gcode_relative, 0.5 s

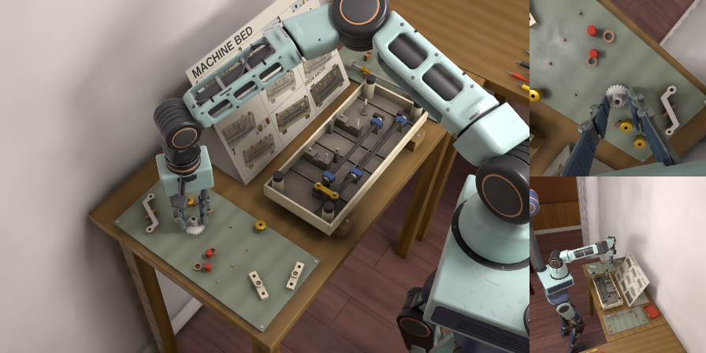R 582 78 37, 0 0 -100, 79 62 1, 31. Base. Camera 160 663 1093, 25 -56 -79, -92 -40 -1

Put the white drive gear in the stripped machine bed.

G91 G1 X0.0 Y0.0 Z0.0 A0.0 B0.0 C0.0 S0.4
